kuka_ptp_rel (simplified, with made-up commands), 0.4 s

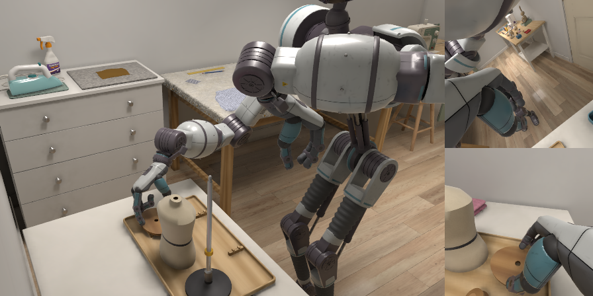R joints 45 18 -31 100 32 -65 39, 732 25 41, -4 50 -87, 100 9 0, 46, tips 22 12 153, 21 102 155, 9 55 86. L joints 148 65 -122 113 131 -112 -133, 479 377 380, 0 -2 -100, 100 0 0, 22, tips 21 -37 153, 33 -79 154, 9 -79 155. Torso joints 496. Camera 976 1015 833, -38 -79 -48, -91 42 3

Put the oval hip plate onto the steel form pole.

R: PTP_REL {A1 0.85, A2 0.07, A3 0.32, A4 1.38, A5 0.27, A6 -2.01, A7 0.75}
R: GRIP(31.1)
R: SET_thumb({thumb_x 0.7, thumb_y 3.9, thumb_z 0.8})
R: SET_index({index_x 1.3, index_y -4.0, index_z -0.1})
R: SET_middle({middle_x 0.0, middle_y 0.0, middle_z -1.0})
L: GRIP(21.7)
